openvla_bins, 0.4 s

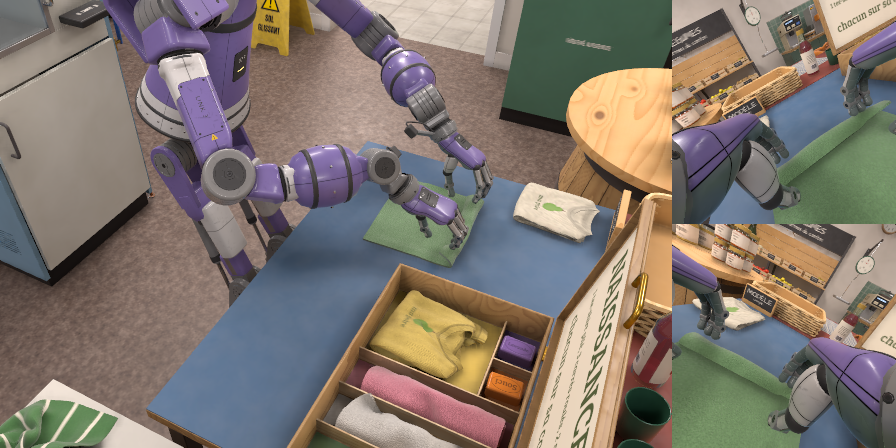R 223 21 1268, 21 67 71, 92 12 -38, 42, tips 15 19 125, 21 75 126, 4 75 125, -12 76 122. L 292 -68 1369, 6 87 48, -84 -22 49, 43, tips 15 -18 124, 21 -76 125, 4 -76 125, -13 -76 122. Base. Camera 1699, 0 -75 -66

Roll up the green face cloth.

130 124 125 128 128 128 134 129 124 128 128 131 128 128 131 128 128 132 128 129 125 124 128 128 128 134 128 130 128 128 125 128 128 126 128 128 125 128 128 128 128
